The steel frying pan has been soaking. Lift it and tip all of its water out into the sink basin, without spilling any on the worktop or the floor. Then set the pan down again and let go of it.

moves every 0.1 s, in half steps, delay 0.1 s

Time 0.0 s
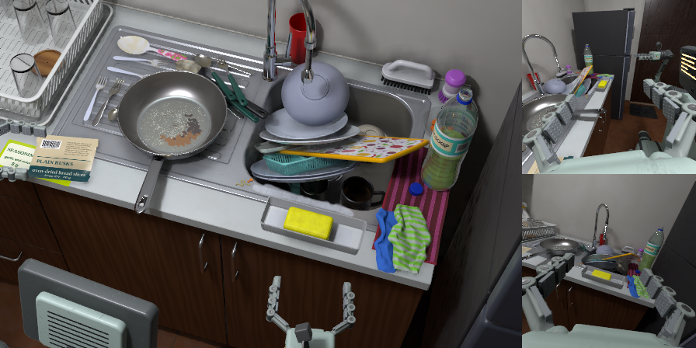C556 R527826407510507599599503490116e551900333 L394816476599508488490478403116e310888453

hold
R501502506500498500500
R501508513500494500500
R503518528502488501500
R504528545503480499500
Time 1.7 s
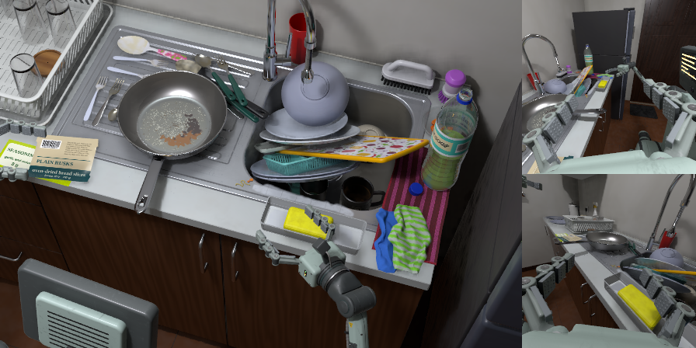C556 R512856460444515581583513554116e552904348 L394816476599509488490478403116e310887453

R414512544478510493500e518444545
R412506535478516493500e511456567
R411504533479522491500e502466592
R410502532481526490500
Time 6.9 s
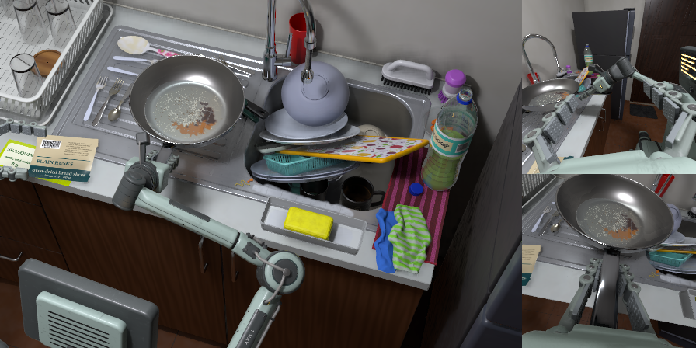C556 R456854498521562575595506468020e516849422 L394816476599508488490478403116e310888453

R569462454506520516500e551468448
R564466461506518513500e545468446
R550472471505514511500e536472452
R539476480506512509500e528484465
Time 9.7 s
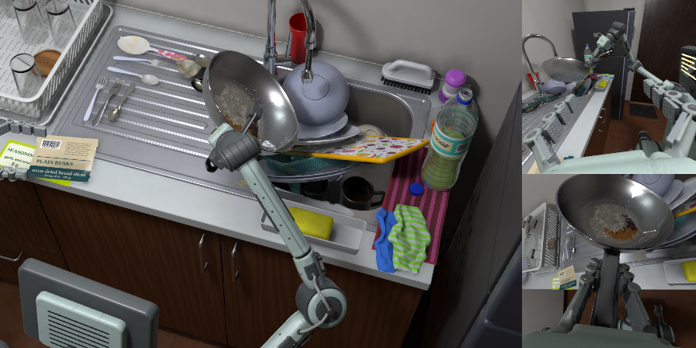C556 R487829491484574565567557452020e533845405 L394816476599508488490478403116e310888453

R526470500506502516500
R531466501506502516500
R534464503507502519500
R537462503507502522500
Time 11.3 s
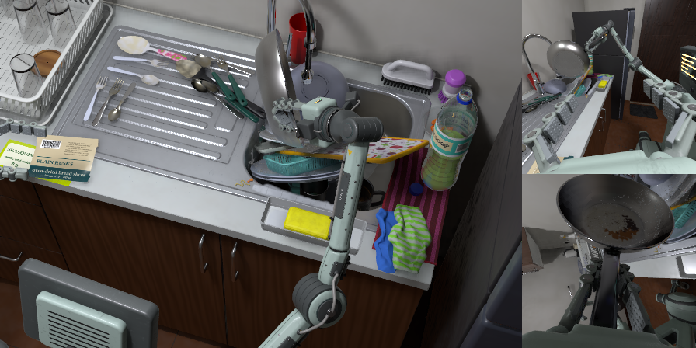C556 R516811495444556561523581447020e532842405 L394816476599508488490478403116e310888453

R501494498506500502500
hold
hold
hold
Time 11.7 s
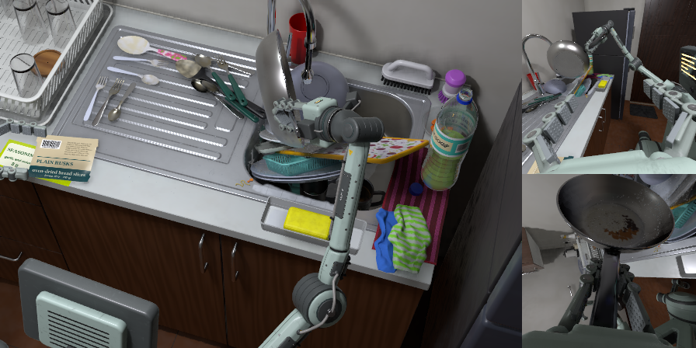C556 R516811494444556561523581447020e532842405 L394816476599508488490478403116e310888453

hold
R500490500508500503500
hold
hold
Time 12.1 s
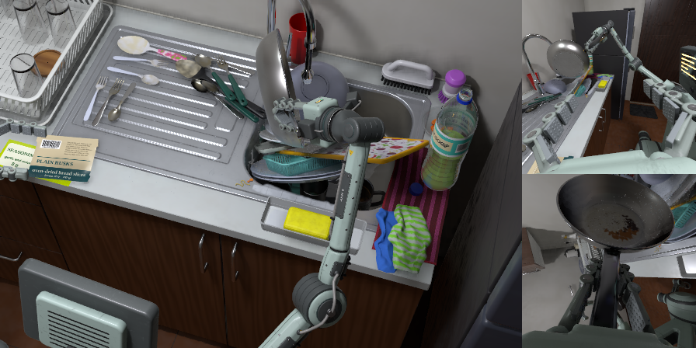C556 R516811495443555562522582447020e532842405 L394816476599508488490478403116e310888453

hold
R499494497
hold
hold
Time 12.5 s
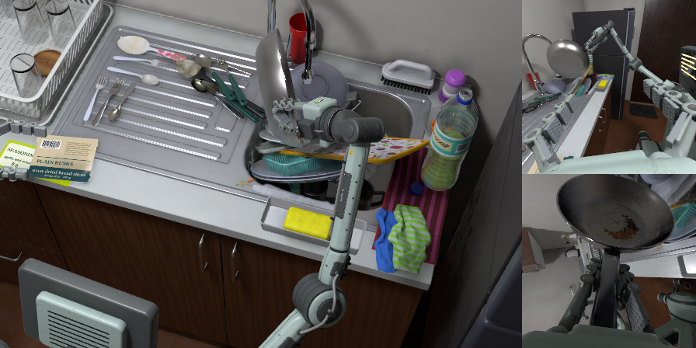C556 R515811494444555562522582447020e532842405 L394816476599508488490478403116e310888453

hold
hold
hold
R494496498507500497500
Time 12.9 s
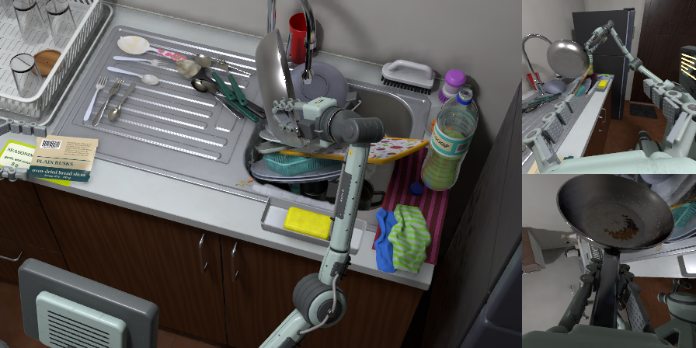C556 R516811494443555562522582447020e532842405 L394816476599508488490478403116e310888453

R485498497508500491500
R469504496508500484500
R457510493508500477500
R443518491509498472500
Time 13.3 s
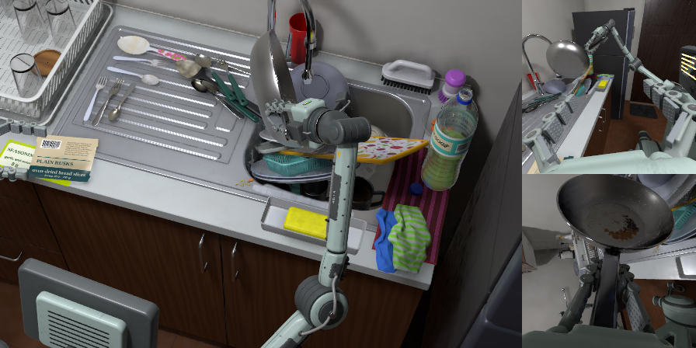C556 R509813494452561563532579448020e533843404 L394816476599508488490478403116e310888453

R439522491509496468500
R440528489508496467500
R443532489508498467500
R447534489510498466500
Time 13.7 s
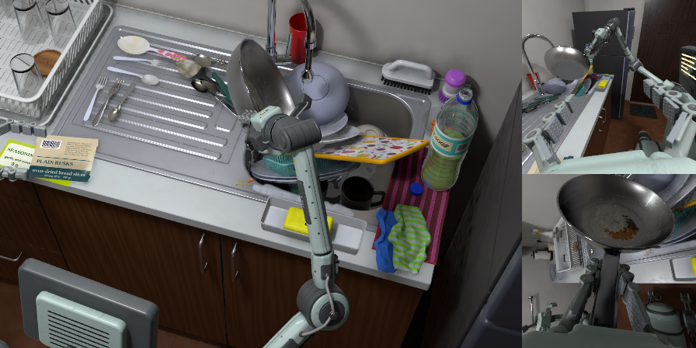C556 R496820492468570564551569449020e534844404 L394816476599508488490478403116e310888453

R451536491510498466500
R454534494508498467500
R454534496508496467500
R455534499509498465500
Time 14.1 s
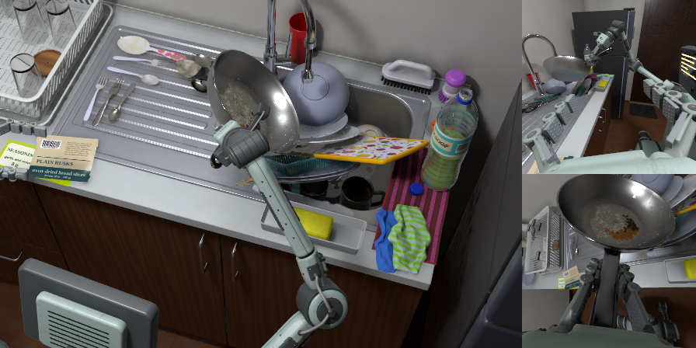C556 R487828491485574565566557451020e533844405 L394816476599508488490478403116e310888453

R457536500510498463500
R455538504511494464500
R451544506514490468500
R447546511514488468500
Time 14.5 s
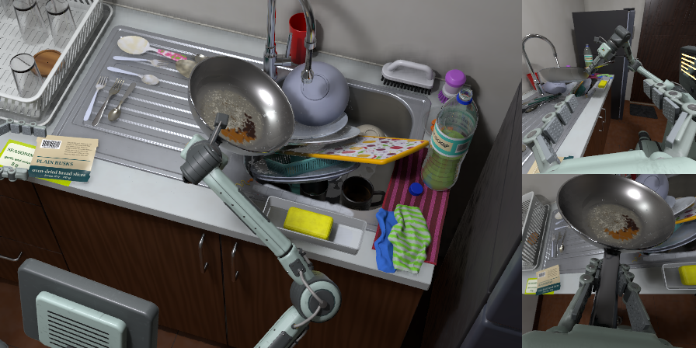C556 R475839492504572569582538456020e529844408 L394816476599508488490478403116e310888453

R446542517512488467500
R447538522513488466500
R447538525513488466500
R447538530512486467500
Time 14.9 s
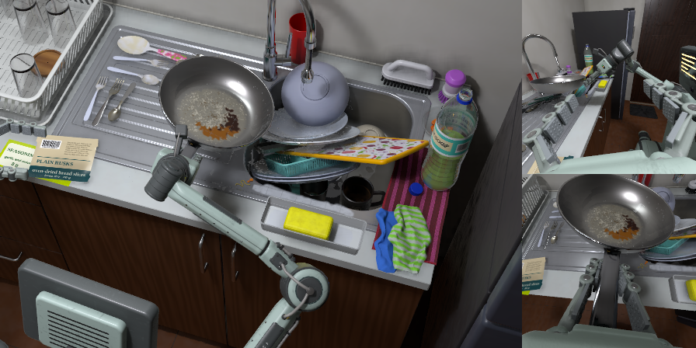C556 R465848496514566574591520465020e525844413 L394816476599508488490478403116e310887453

R445540533511486469500
R443548539511484472500
R445556540509484475500
R454566534508488484500
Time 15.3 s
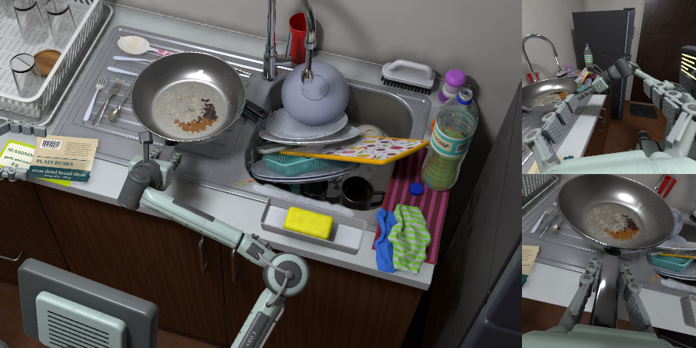C556 R451862506519559578597498478020e514846422 L394816476599508488490478403116e310887453

R467570524507492493500
R482562512
R494550506507498500500e498516506
R500534500e503514502
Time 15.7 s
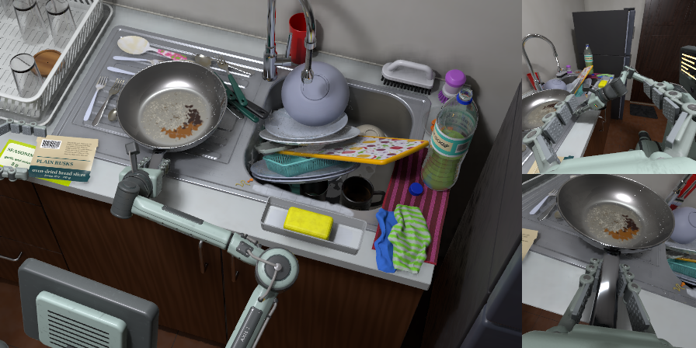C556 R446875509517559579598496482020e512851426 L394816476599508488490478403116e310887453

R501524498e501512503
R501514498e502508501
R501506498e499504502
R501504498502500497500e496502502
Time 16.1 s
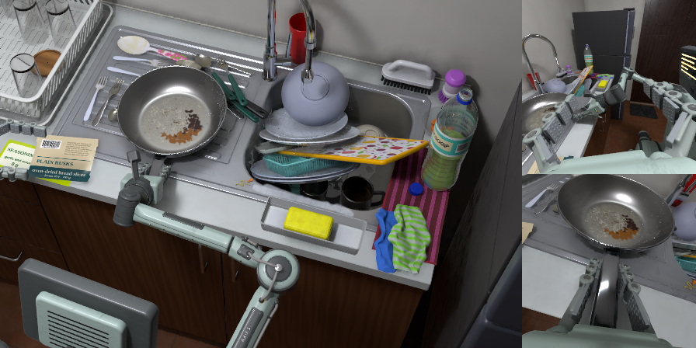C556 R446880510517557581598497482020e513854426 L394816476599508488490478403116e310888453

hold
hold
hold
hold
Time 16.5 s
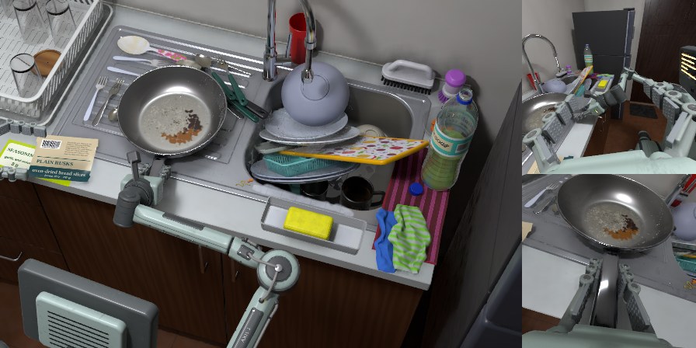C556 R446880509517557581598496481020e513854426 L394816476599508488490478403116e310888453

hold
R500504500494500498528
hold
hold
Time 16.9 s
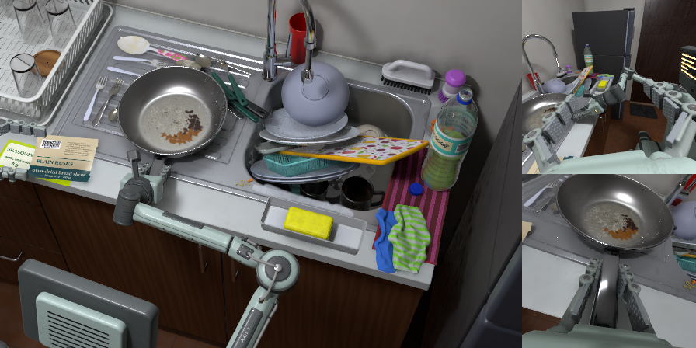C556 R446880510518559579598496481020e513854426 L394816476599508488490478403116e310888453

R498506499
hold
hold
R500502500503500499500
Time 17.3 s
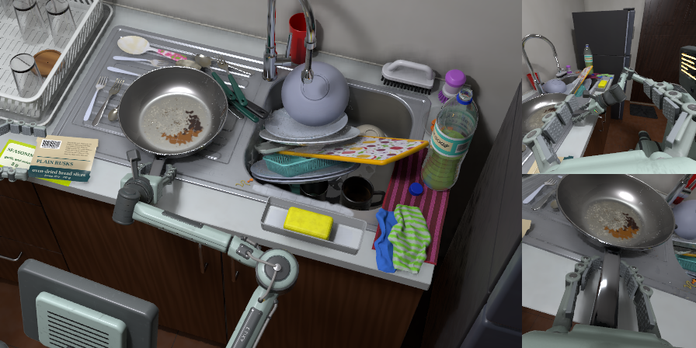C556 R446881509518559579598495482051e512854426 L394816476599508488490478403116e310888453

hold
R501498498501500498540
R500488493500500500540
R495474485500500500540
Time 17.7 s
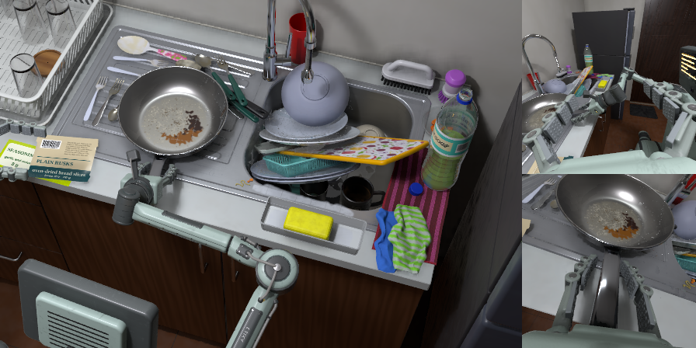C556 R446880509518559579598495481052e512854426 L394816476599508488490478403116e310888453

R493454474497500501540
R491438466494500501540
R493426467494500501540
R493426471494500501540
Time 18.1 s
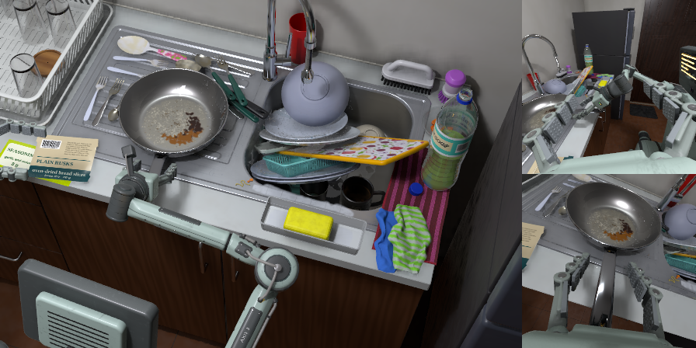C556 R445869503517562577598495482079e512848425 L394816476599508488490478403116e310888453

R495432475494500501531
R496444481496500499500
R496462488497500501500
R497478493
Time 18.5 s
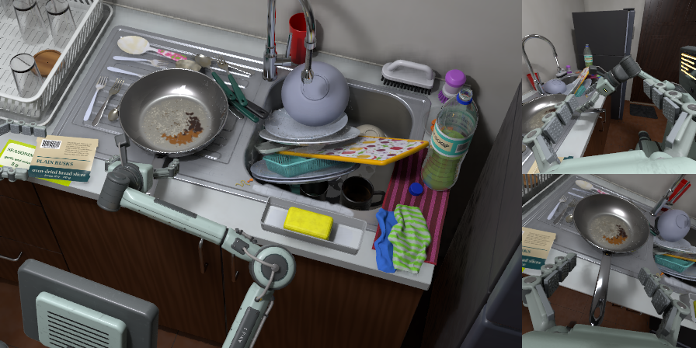C556 R443855498517565574598495482116e509840423 L394816476599508488490478403116e310888453

R501490498
hold
hold
hold
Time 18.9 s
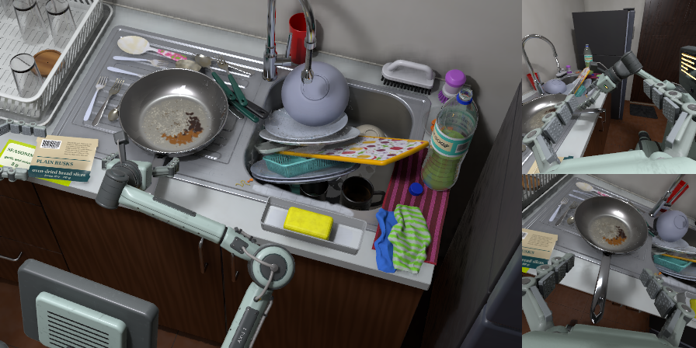C556 R444853497517565574598495482116e509839422 L394816476599508488490478403116e310888453

hold
hold
R500504500
hold
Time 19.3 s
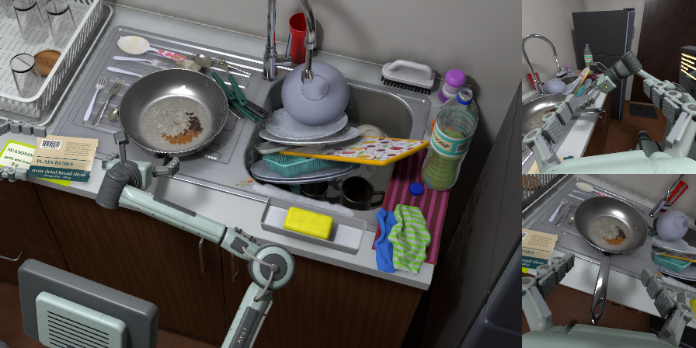C556 R444854497517565574598495482116e509839422 L394816476599508488490478403116e310888453

hold
hold
hold
hold
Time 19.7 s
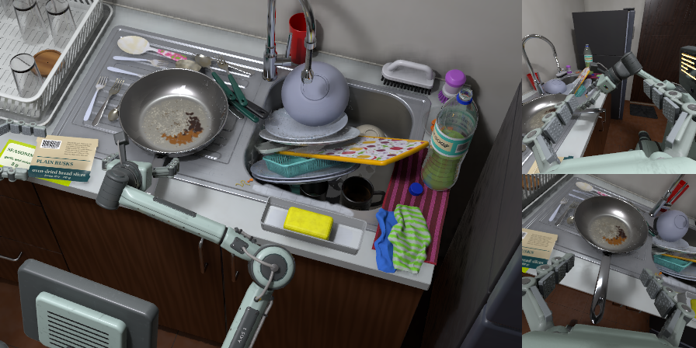C556 R444854497517565574598495482116e509840422 L394816476599508488490478403116e310888453

hold
hold
hold
hold
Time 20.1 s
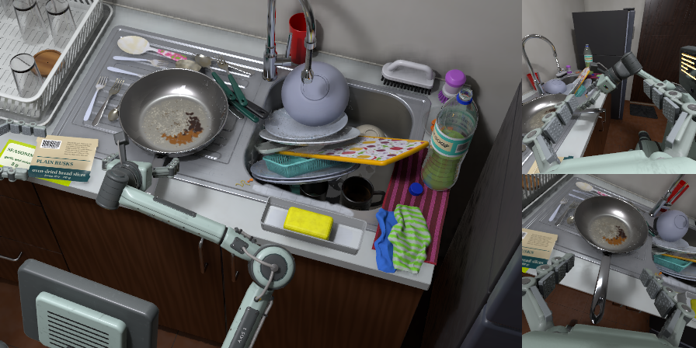C556 R444854497517565574598495482116e509840422 L394816476599508488490478403116e310888453

hold
hold
hold
hold
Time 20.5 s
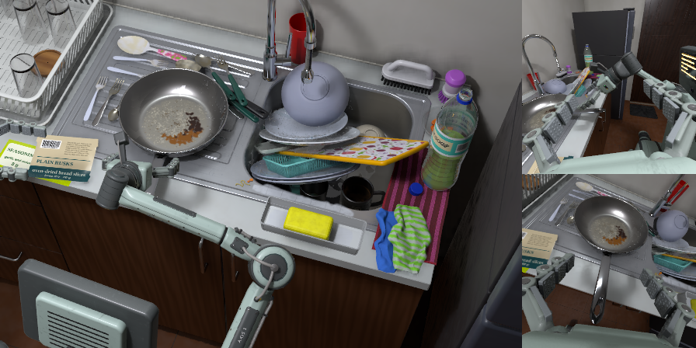C556 R444854497517565574598495482116e509840422 L394816476599508488490478403116e310888453

hold
hold
hold
hold
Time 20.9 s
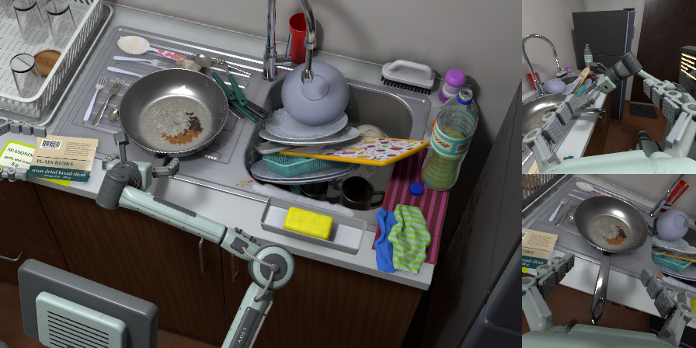C556 R444854497517565574598495482116e509840422 L394816476599508488490478403116e310888453

hold
hold
hold
hold
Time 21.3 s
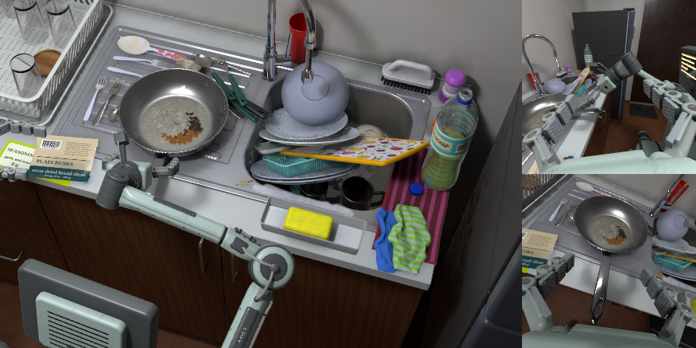C556 R444854497517565574598495482116e509840422 L394816476599508488490478403116e310888453

done
